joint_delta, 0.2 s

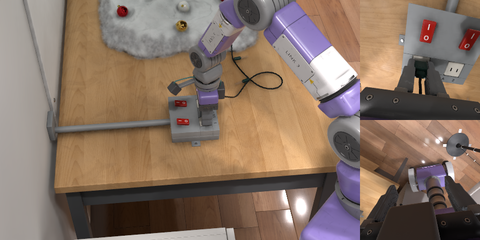R joints -37 40 -1 89 -17 64 45, 423 76 307, 0 0 -100, 0 -100 0, 94. L joints 80 34 -2 99 -4 27 -123, 97 617 59, 0 0 -100, 70 71 0, 23. Torso joints 253. Camera -790 -58 1245, 51 45 -73, 64 -77 -1

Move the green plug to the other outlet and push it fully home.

R501498500503500498499500 L498467501509499523502477
